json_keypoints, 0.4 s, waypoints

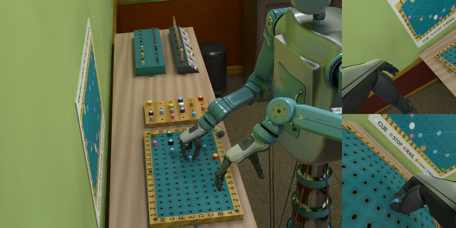R 413 -191 43, 6 -2 -100, 96 -26 6, 6, tips 15 30 125, 16 58 127, 6 45 63. L 416 344 328, 0 0 -100, -100 0 0, 96, tips 15 12 123, 21 -106 124, 4 -106 125. Base. Camera 815 1382 1189, -18 -84 -51, -97 25 -6
{"right": {"points": [406.3, -188.8, 162.6, 400.5, -187.6, 42.1, 425.9, -194.4, 43.7], "thumb": [14.7, 30.2, 124.9], "index": [15.7, 58.2, 126.7], "middle": [6.3, 45.0, 63.3]}, "left": {"points": [416.4, 343.8, 447.7, 358.3, 343.8, 327.8, 474.3, 343.9, 327.7], "thumb": [15.2, 12.0, 123.1], "index": [21.2, -105.7, 124.2], "middle": [4.1, -106.2, 125.3]}, "base": [0.0, 0.0, 0.000]}

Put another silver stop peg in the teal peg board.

{"right": {"points": [409.3, -202.6, 189.5, 398.6, -200.2, 68.6, 434.1, -209.4, 70.9], "thumb": [14.7, 24.2, 125.0], "index": [14.6, 67.3, 125.7], "middle": [6.3, 43.5, 67.5]}, "left": {"points": [416.3, 343.8, 447.7, 358.2, 343.7, 327.8, 474.2, 343.9, 327.7]}, "base": [-0.1, -0.1, 0.000]}
